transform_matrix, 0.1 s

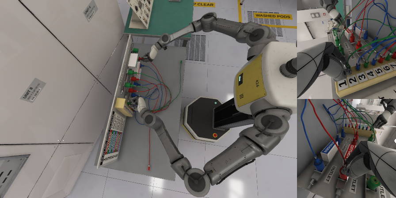R 766 -260 936, 86 1 -50, -2 100 0, 0, tips 17 40 134, 18 62 136, 7 49 68, -11 47 60. L 763 161 1038, 87 0 -50, 0 100 0, 0, tips 17 -41 133, 18 -63 135, 7 -48 67, -11 -46 60. Base. Camera 546 369 1877, 12 -29 -95, -98 -16 -7
right matrix: -0.505 -0.015 0.863 0.766 -0.009 1.000 0.012 -0.260 -0.863 -0.002 -0.505 0.936; gripper: 0.000; thumb: 0.017 0.040 0.134; index: 0.018 0.062 0.136; middle: 0.007 0.049 0.068; ring: -0.011 0.047 0.060
left matrix: -0.500 0.002 0.866 0.763 0.002 1.000 -0.001 0.161 -0.866 0.002 -0.500 1.038; gripper: 0.000; thumb: 0.017 -0.041 0.133; index: 0.018 -0.063 0.135; middle: 0.007 -0.048 0.067; ring: -0.011 -0.046 0.060
base: 0.000 0.000 0.000

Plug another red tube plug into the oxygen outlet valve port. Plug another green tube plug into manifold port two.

right matrix: -0.503 -0.010 0.864 0.772 -0.007 1.000 0.008 -0.261 -0.864 -0.002 -0.503 0.935; thumb: 0.022 0.074 0.117; index: 0.024 0.027 0.118
left matrix: -0.497 -0.007 0.868 0.772 0.001 1.000 0.009 0.165 -0.868 0.005 -0.497 1.031; thumb: 0.021 -0.070 0.119; index: 0.023 -0.032 0.119; middle: 0.007 -0.049 0.068
